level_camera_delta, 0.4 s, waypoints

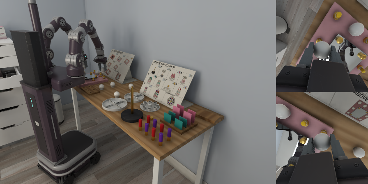R -336 476 1652, 5 98 19, 97 0 -25, 43. L -553 477 1776, 10 98 17, 86 0 -50, 43. Base. Camera 600, 0 40 92, 100 -1 0

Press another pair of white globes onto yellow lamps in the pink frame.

R502519500500500500490 L496519502500500500490
